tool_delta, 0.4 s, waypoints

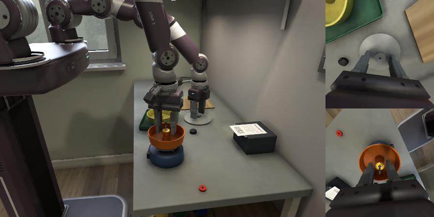R 3 325 571, 0 100 0, -96 0 29, 37. L 145 405 843, 0 100 1, 64 -1 77, 55. Base. Camera 437, -1 41 91, 100 2 0

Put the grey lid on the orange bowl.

R500500501500500398500 L500500500
